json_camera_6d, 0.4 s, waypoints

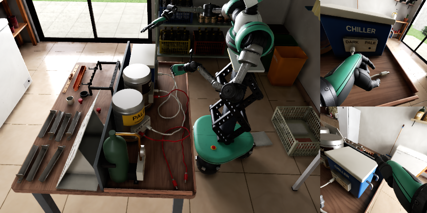R -28 -500 1750, -9 96 27, -94 0 -33, 29, tips 55 104 74, 26 143 97, 4 153 102, -18 145 97, -40 122 85. L 115 -265 1771, -6 2 100, 100 -4 6, 21, tips 15 -22 124, 15 -72 125, 6 -43 74, -10 -41 66, -21 -39 60. Base. Camera 1080, 0 -73 -68
{"right": {"position": [-0.028, -0.500, 1.750], "rotation": [0.316, 0.290, -0.903, -0.944, 0.001, -0.329], "gripper": 0.029, "thumb": [0.055, 0.104, 0.074], "index": [0.026, 0.143, 0.097], "middle": [0.004, 0.153, 0.102], "ring": [-0.018, 0.145, 0.097], "little": [-0.040, 0.122, 0.085]}, "left": {"position": [0.115, -0.265, 1.771], "rotation": [-0.043, -0.999, 0.019, 0.997, -0.042, 0.057], "gripper": 0.021, "thumb": [0.015, -0.022, 0.124], "index": [0.015, -0.072, 0.125], "middle": [0.006, -0.043, 0.074], "ring": [-0.010, -0.041, 0.066], "little": [-0.021, -0.039, 0.060]}, "base": [0.000, 0.000, 0.000]}

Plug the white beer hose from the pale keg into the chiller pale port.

{"right": {"position": [-0.028, -0.500, 1.750], "rotation": [0.316, 0.290, -0.903, -0.944, 0.001, -0.329], "gripper": 0.029, "thumb": [0.055, 0.104, 0.075], "index": [0.026, 0.143, 0.097], "middle": [0.004, 0.153, 0.102], "ring": [-0.018, 0.145, 0.097], "little": [-0.040, 0.122, 0.086]}, "left": {"position": [0.097, -0.270, 1.825], "rotation": [-0.044, -0.999, 0.019, 0.997, -0.043, 0.056], "gripper": 0.021, "thumb": [0.015, -0.022, 0.124], "index": [0.015, -0.072, 0.125], "middle": [0.006, -0.043, 0.074], "ring": [-0.010, -0.041, 0.066], "little": [-0.021, -0.039, 0.060]}, "base": [0.000, 0.000, 0.000]}
